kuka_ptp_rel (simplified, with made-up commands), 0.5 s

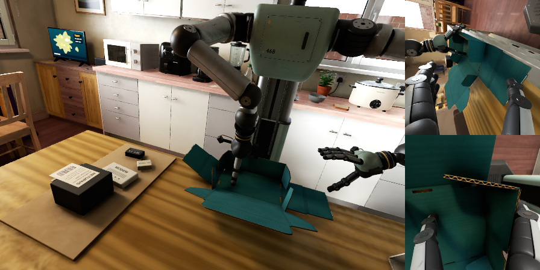R joints 80 17 -116 100 -64 -4 -10, 377 -65 852, -19 0 -98, -98 -4 19, 126, tips 0 -76 145, 23 75 147, 0 73 147, -23 74 147. L joints 55 83 -107 110 -6 34 37, 367 240 934, 19 -87 -45, -9 44 -89, 126, tips 0 75 145, 23 -74 147, 0 -74 147, -23 -74 146. Torso joints 844. Base. Camera 1094 13 1313, -86 -29 -43, -36 93 9

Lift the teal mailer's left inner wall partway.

R: GRIP(116.5)
R: SET_index({index_x 0.0, index_y -1.0, index_z 0.9})
R: SET_middle({middle_x 0.0, middle_y 1.8, middle_z -0.7})
L: PTP_REL {A1 -2.22, A2 1.68, A3 -1.08, A4 -1.06, A5 2.38, A6 3.61, A7 -1.77}
